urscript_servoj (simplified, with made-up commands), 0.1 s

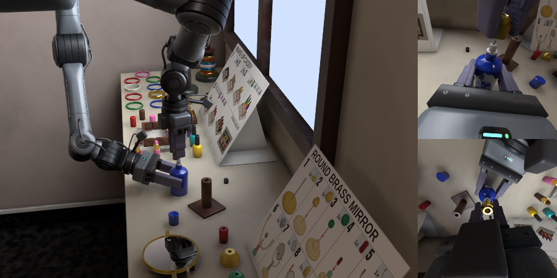R joints 73 13 -124 101 -55 -23 -21, 309 -60 136, 0 0 -100, -28 96 0, 26. L joints -3 -5 -79 40 62 11 -142, 311 -60 50, 92 -29 -25, -30 -95 0, 50. Torso joints 651. Base. Camera 218 -1304 799, 13 88 -45, 99 -15 -1
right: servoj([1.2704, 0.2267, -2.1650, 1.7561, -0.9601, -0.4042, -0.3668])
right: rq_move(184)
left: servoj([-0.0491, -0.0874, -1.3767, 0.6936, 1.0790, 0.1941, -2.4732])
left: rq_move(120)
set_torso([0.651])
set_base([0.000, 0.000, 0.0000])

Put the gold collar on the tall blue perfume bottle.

right: servoj([1.2661, 0.2245, -2.1667, 1.7418, -0.9536, -0.4007, -0.3774])
right: rq_move(255)
left: rq_move(147)
